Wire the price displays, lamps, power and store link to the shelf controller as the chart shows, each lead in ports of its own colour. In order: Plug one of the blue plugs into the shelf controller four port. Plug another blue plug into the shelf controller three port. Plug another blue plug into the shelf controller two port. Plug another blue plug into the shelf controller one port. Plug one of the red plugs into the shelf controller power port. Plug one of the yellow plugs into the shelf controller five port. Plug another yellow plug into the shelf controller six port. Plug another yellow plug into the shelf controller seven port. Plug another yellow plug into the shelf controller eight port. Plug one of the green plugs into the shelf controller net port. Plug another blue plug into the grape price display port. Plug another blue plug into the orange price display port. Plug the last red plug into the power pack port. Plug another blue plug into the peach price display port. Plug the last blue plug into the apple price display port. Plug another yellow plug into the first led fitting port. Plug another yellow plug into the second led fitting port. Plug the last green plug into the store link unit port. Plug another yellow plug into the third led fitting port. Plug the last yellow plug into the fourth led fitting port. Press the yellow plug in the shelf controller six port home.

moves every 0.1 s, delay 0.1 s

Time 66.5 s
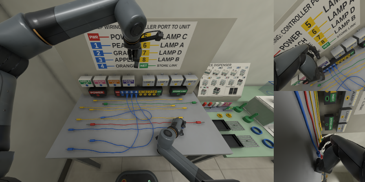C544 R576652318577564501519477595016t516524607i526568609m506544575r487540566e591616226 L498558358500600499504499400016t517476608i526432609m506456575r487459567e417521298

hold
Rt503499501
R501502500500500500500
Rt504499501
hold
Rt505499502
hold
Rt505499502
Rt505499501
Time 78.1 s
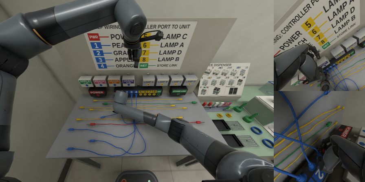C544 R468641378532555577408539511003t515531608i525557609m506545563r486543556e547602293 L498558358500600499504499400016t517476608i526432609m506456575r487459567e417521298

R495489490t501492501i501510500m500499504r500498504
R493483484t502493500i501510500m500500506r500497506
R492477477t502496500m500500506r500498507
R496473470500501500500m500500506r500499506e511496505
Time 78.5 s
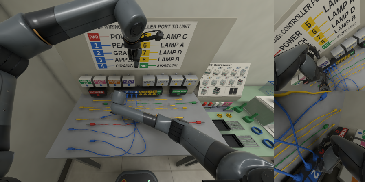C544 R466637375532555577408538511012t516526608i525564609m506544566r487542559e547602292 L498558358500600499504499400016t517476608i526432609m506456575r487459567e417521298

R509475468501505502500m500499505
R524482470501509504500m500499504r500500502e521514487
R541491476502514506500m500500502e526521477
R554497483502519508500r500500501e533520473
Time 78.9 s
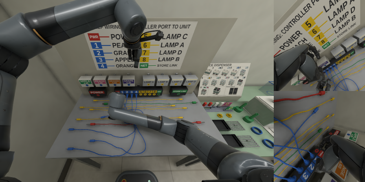C544 R469626360535555576408535517016t517524608i526568609m506544574r487540566e555605290 L498558358500600499504499400016t517476608i526432609m506456575r487459567e417521298

R560501486503521509500
R560502487503521509500
R560502487503521508500
R561502487503521508500
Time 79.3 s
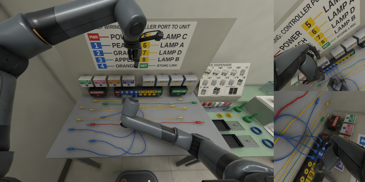C544 R494626354548558566413521544016t517524608i526568609m506544575r487540567e570613278 L498558358500600499504499400016t517476608i526432609m506456575r487459567e417521298

R561502487503521509500
R560501487503521509500
R561501486502521508500e526501465
R561502486502521508500e525499465
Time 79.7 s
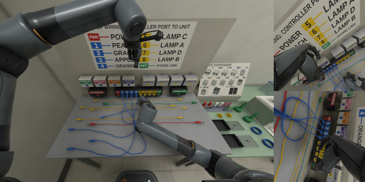C544 R521626348557564552429507570016t517524608i526568609m506544575r487540567e583616262 L498558358500600499504499400016t517476608i526432609m506456575r487459567e417521298

R561502487503521509500e522497463
R561501487503521509500
R561501487503521508500
R561501487503521508500
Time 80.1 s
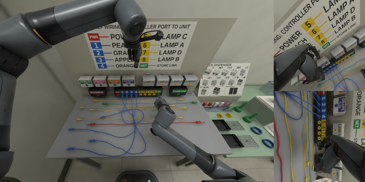C544 R548627341561571535453496588016t517524608i526568609m506544575r487540567e594615246 L498558358500600499504499400016t517476608i526432609m506456575r487459567e417521298

R560501487503521508500
R561502486503521509500e508492468
R561502486503521509500
R561501487503520508500
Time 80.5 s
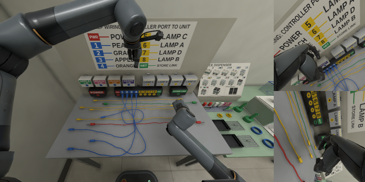C544 R572628336560577521480489597016t517524608i526568609m506544575r487540567e599612230 L498558358500600499504499400016t517476608i526432609m506456575r487459567e417521298

R561501487503520508500
R558501487502519508500
R545501490502515506500
R530501493501510504500
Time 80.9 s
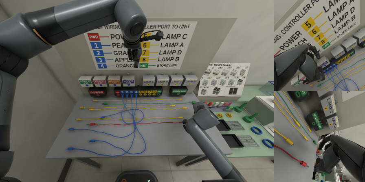C544 R601628330552585506515484598016t517524608i526568609m506544575r487540567e598610220 L498558358500600499504499400016t517476608i526432609m506456575r487459567e417521298

R515501496500505502500
R504500499500502500500e502498500
hold
hold
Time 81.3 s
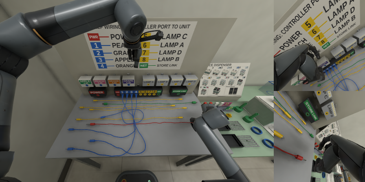C544 R609629327548588502525484595016t517524608i526568609m506544575r487540567e598610218 L498558358500600499504499400016t517476608i526432609m506456575r487459567e417521298

hold
hold
hold
R499506500500500496500
R499514500500500492500
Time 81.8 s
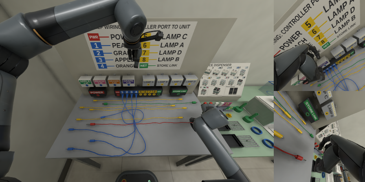C544 R609629328549587502525484595016t517524608i526568609m506544575r487540567e598610218 L498558358500600499504499400016t517476608i526432609m506456575r487459567e417521298

R499526500500501486500
R497536500499501481500
R496537500499500481500
R497533499499500485500e498503504 L500500500
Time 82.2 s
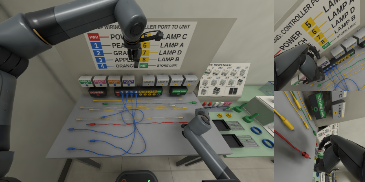C544 R609639328565576501522480595016t517524608i526568609m506544575r487540567e596611218 L498558358500600499504499400016t517476608i526432609m506456575r487459567e417521298

R499527499499500491500
R500520500500500496500
R500513500
R500507499
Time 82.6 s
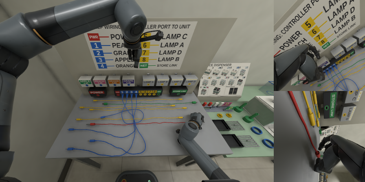C544 R609652327577564501519477595016t517524608i526568609m506544575r487540567e594613220 L498558358500600499504499400016t517476608i526432609m506456575r487459567e417521298

hold
R500503500t501500500
R500502500500500500500
Rt503499500
hold
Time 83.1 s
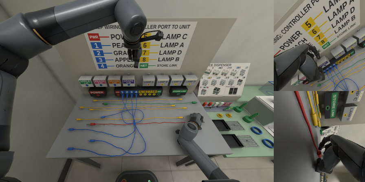C544 R608652327577564501519477595015t515524607i526568609m506544575r487540567e594613220 L498558358500600499504499400016t517476608i526432609m506456575r487459567e417521298

hold
Rt503499501
Rt503499501
Rt504499501
Rt504499501
Rt503502501i500497500
Rt501504501i499495500
Rt501504500i500495499
Rt501504500i500494500
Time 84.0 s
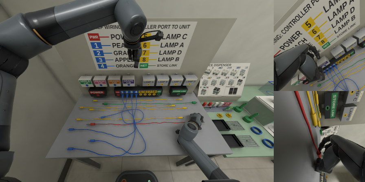C544 R609652327577564501518477595013t516525608i526566609m506544575r487540567e594613220 L498558358500600499504499400016t517476608i526432609m506456575r487459567e417521298

Ri499495500
R501502500t501502500i499495500
Rt501502500i499495500
Rt501503500i499495500
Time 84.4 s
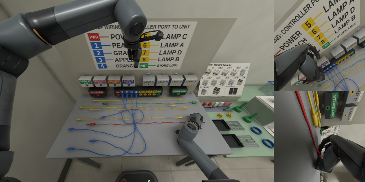C544 R608652327577564501519477595006t516529608i525560609m506544575r487540567e594613220 L498558358500600499504499400016t517476608i526432609m506456575r487459567e417521298

Rt501502499i500497498
Rt502510495i499490493m500500498r500500498
Rt503517491i499484488m500500497r500500497
Rt503519491i498482488m500500497r500500497
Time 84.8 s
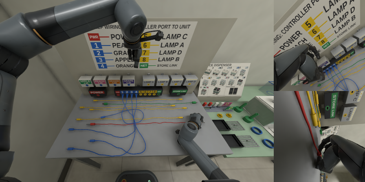C544 R609652328577564501519476595004t517530607i525558609m506544575r487540567e594613220 L498558358500600499504499400016t517476608i526432609m506456575r487459567e417521298

R500501499t504519491i499480487m500500497r500500497
R501498499m500500497r500500497
R501495499m500500497r500500497
R501491500t505517493i498482487m500500497r500500497
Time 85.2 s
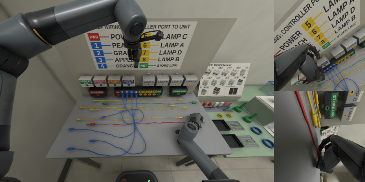C544 R609652327577564501519476595001t515533606i525557610m506544570r487540562e594613220 L498558358500600499504499400016t517476608i526432609m506456575r487459567e417521298

R500489500t505512495i499485490m500500497r500500497
Rt504508497i499489493m500500497
Rt504507497i499490493m500500497r500501498
R500499500m500500497
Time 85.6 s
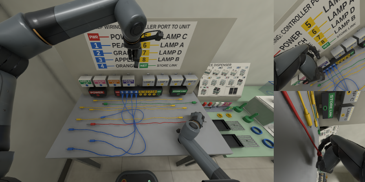C544 R609649327577564501519477595002t515532607i525557610m506544566r487540559e595612219 L498558358500600499504499400016t517476608i526432609m506456575r487459567e417521298

Rm500501498r500501499
hold
Rr500501499
hold
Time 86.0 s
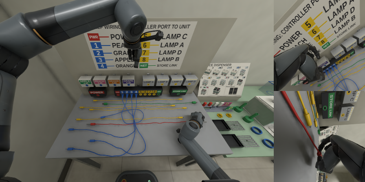C544 R609648327577564501519477595003t516531607i525557609m506545563r487542557e595612219 L498558358500600499504499400016t517476608i526432609m506456575r487459567e417521298

hold
R500493500
R499483500500499500500
R493471501499497499500
R485462503498494498500e507496504
